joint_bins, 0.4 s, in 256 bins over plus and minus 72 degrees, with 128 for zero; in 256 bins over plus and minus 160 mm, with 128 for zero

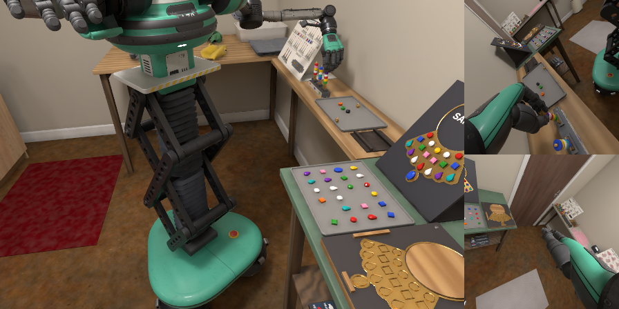R joints 66 111 -33 127 103 -76 25, 342 -377 1263, 0 0 -100, 100 0 0, 30, tips 55 104 74, 27 143 97, 5 153 102, -18 145 97, -40 123 85. L joints -42 47 61 72 97 -90 -94, 155 649 918, 1 0 -100, -76 65 -1, 5, tips 14 -34 124, 21 -54 126, 4 -55 125, -13 -48 122, -27 -50 109. Torso joints 353. Base. Camera 799 -507 1334, -62 57 -55, 70 72 -4

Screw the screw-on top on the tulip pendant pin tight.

128 128 128 128 128 128 128 78 128 128 128 128 128 128 128 128 128 128 128 128 128 128 128 130 133 124 122 129 122 118 17 128 138 131 128 121 130 128 123 130 128 127 128 128 127 128 128 128 128 128
